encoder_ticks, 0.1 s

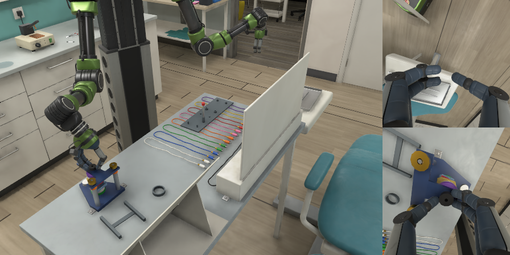R joints 33 18 88 38 -94 110, 542 -442 135, 0 -1 -100, -73 -69 1, 23, tips 0 -22 144, 12 18 146, -12 17 146. L joints 74 13 102 -30 -89 -134, 163 709 181, 0 0 -100, -60 80 -1, 17, tips 0 18 130, 12 -17 131, -12 -16 130. Torso joints 756. Base. Camera 1532 -634 909, -71 44 -55, 55 84 -3
2426,2248,3052,2485,983,3300,23,0,-22,144,12,18,146,-12,17,146,2892,2200,3210,1702,1037,522,17,0,18,130,12,-17,131,-12,-16,130,756,0,0,2048

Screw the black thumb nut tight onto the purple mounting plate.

2427,2311,2959,2517,802,3042,22,0,-20,146,12,19,147,-12,19,147,2892,2200,3210,1702,1037,522,17,0,17,130,12,-18,131,-12,-16,130,756,0,0,2048
